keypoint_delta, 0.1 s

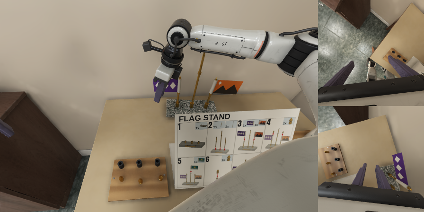R 1 388 433, -22 97 10, 37 -1 93, 34. L -351 232 106, 0 100 1, 66 -1 75, 128. Base. Head -28 46. Camera 602, 0 72 69, 100 0 0

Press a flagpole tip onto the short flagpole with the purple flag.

R473522460504501500514502496 L500500500 B500500500 E500500
